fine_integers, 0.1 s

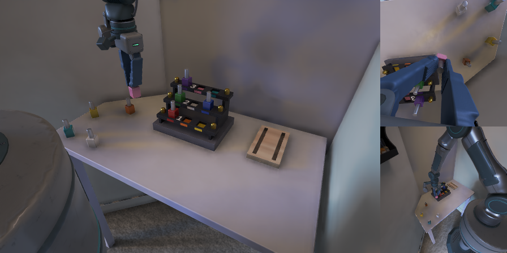R 505 76 184, 0 2 -100, 45 89 2, 14. Camera 6 -354 475, 73 35 -59, 42 -91 -1
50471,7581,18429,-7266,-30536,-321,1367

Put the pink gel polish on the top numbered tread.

53067,3437,20708,-5789,-30831,-312,883
